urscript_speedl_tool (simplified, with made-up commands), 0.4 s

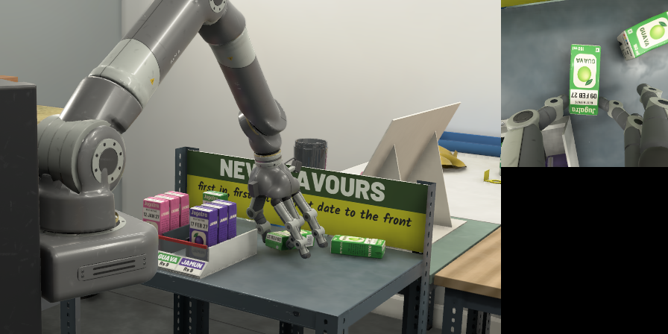R 79 521 1807, 16 98 14, 72 -2 -70, 47, tips 0 -38 176, 30 99 174, 0 32 178, -30 101 174. Base. Camera 560, 1 20 98, 100 -3 0

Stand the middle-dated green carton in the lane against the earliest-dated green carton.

speedl(in_tool([0.093, 0.004, -0.116, 0.00, 0.08, 0.00]), a=5)
rq_move(202)
set_thumb([0.000, 0.000, 0.000])
set_index([0.000, 0.000, 0.000])
set_middle([0.000, 0.000, 0.000])
set_ring([0.000, 0.000, 0.000])
set_base([0.000, 0.000, 0.000])
